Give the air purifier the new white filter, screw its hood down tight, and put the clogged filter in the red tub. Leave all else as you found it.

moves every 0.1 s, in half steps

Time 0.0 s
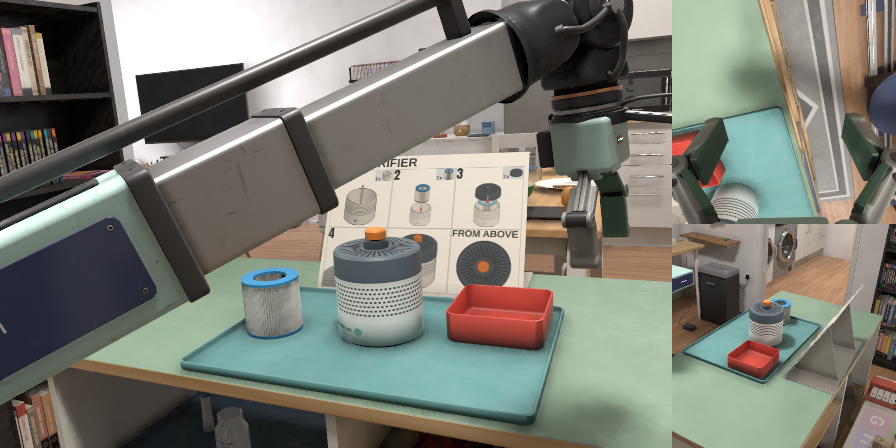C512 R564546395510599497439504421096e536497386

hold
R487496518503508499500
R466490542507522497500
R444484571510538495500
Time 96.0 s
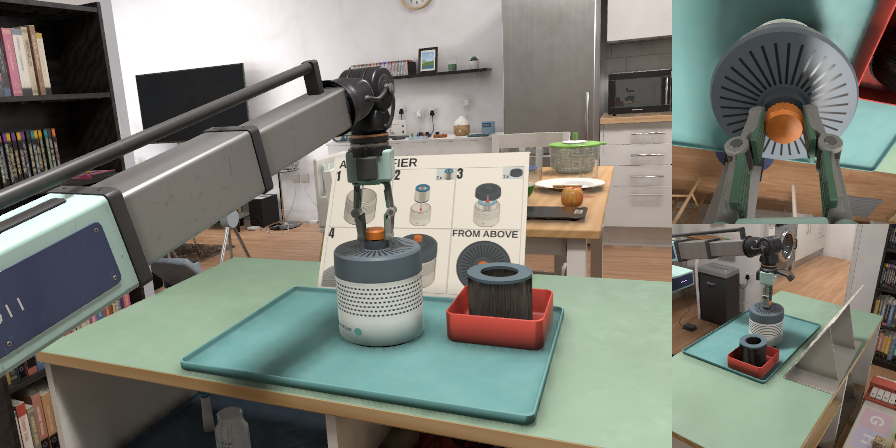C512 R512559491500600500598500479032e498507471

hold
hold
hold
R500498500500500500540
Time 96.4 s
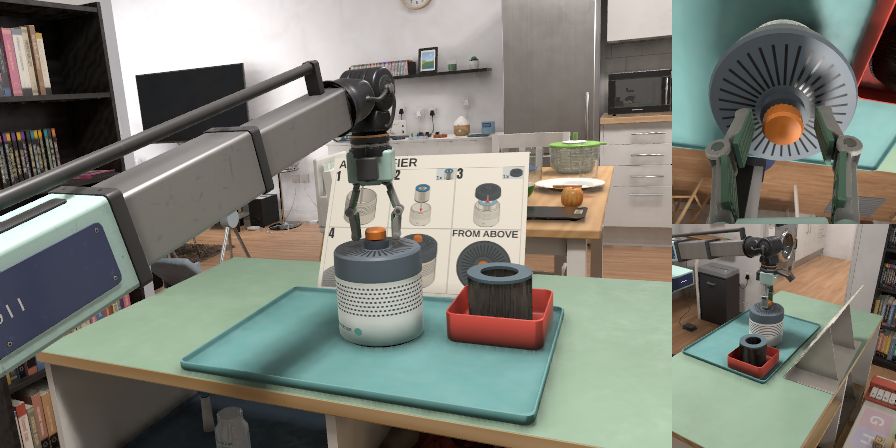C512 R512559491500600500598500478057e498508471

R500474500501498498540
R500442500503496499531
R498420496508486495500
R494418491513474491500
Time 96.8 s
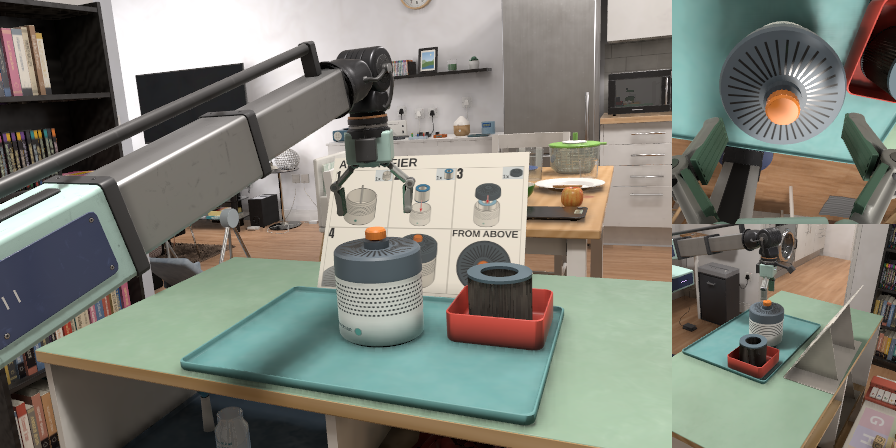C512 R512550491502600502598499483096e498501470

R488424481516464486500
R480432471517460485500
R473444460516458482500
R467456451514458481500
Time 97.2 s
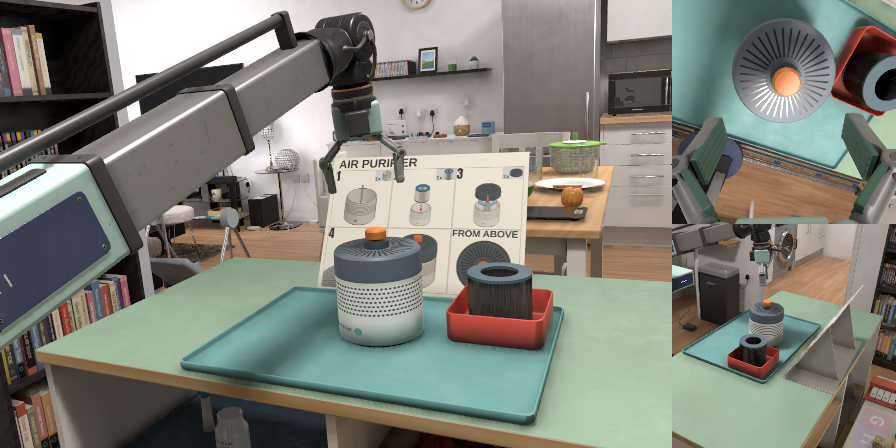C512 R509538486509599513599490506096e492491460

R463470446514460481500
R463482446513464482500
R473492460509474486500
hold
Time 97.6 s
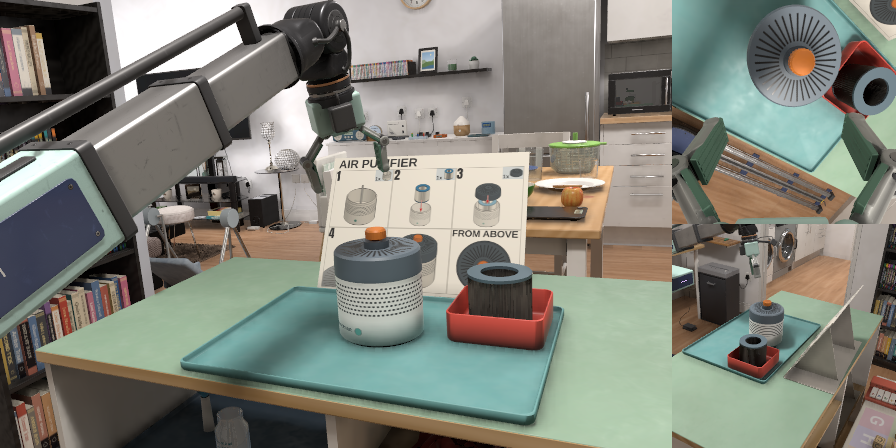C512 R503535477515596522595479524096e482490446

R495500492502494497500
hold
hold
hold
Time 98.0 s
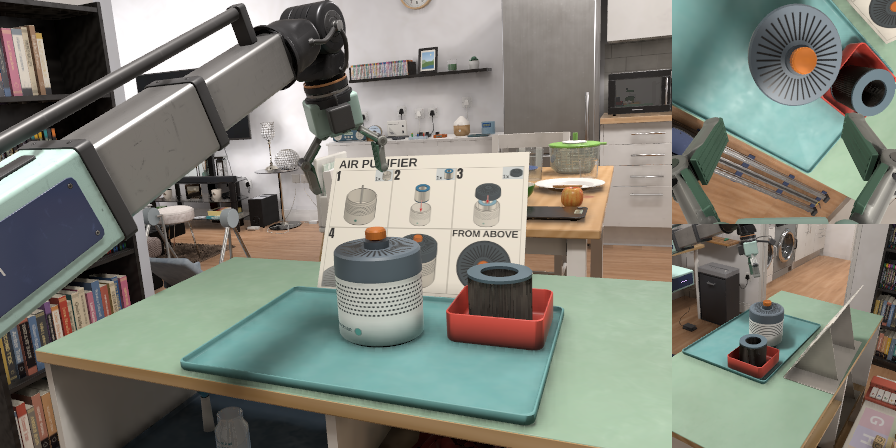C512 R503535477516596523594479525096e481490444

hold
hold
hold
hold
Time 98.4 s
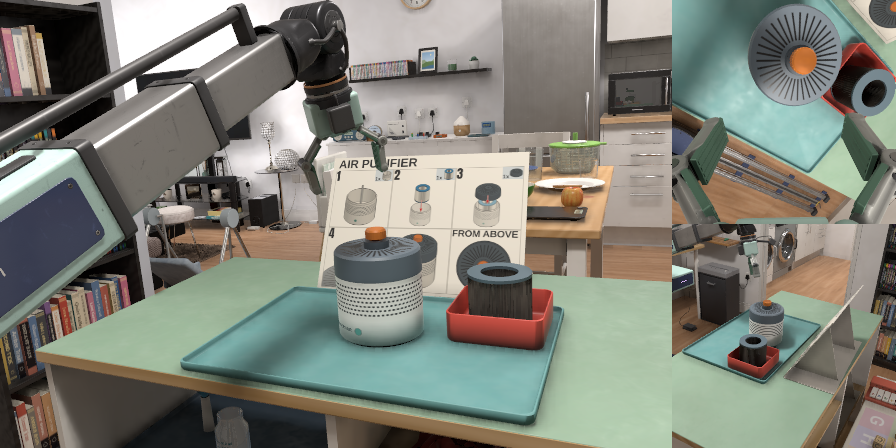C512 R503535477516596523594479525096e481490444

hold
hold
hold
hold
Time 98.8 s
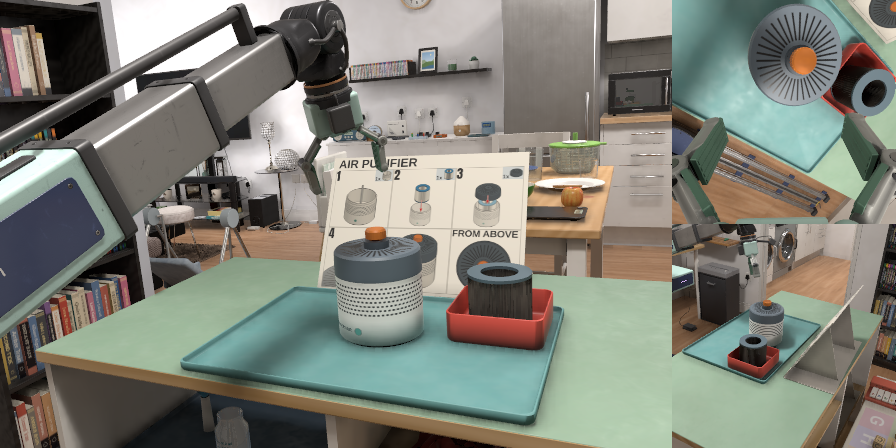C512 R503535477516596523594479525096e481490444

done
